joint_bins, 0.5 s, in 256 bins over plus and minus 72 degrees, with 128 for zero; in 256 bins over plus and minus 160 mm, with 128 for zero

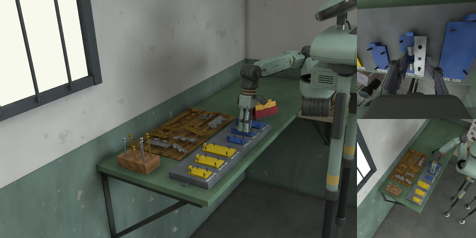R joints 74 105 -74 142 -65 79 -110, 509 50 56, 0 18 -98, 0 -98 -18, 45. Torso joints 618. Base. Camera -169 1510 768, 54 -75 -38, -83 -56 -6

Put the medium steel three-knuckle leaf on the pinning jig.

108 134 126 107 132 130 126 106 127 128 128 128
